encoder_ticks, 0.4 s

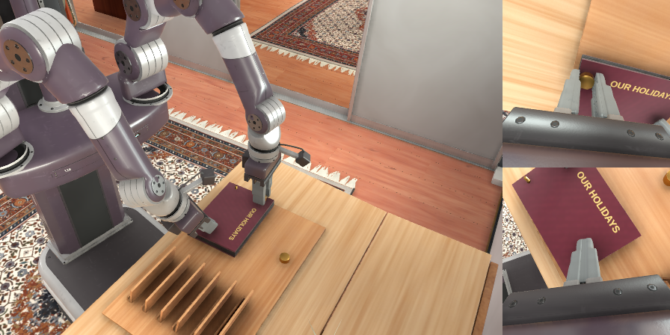R joints -19 33 21 102 81 31 44, 437 56 48, 9 56 -82, 99 -16 0, 0. L joints 3 24 32 91 1 33 -166, 451 210 43, 0 -1 -100, 30 -95 0, 21. Torso joints 494. Base. Camera 922 -336 741, -52 56 -65, 73 69 1
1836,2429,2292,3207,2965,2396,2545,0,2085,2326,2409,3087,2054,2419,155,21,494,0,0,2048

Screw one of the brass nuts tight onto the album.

1834,2436,2296,3200,2972,2393,2539,0,2086,2328,2407,3085,2053,2427,139,35,494,0,0,2048
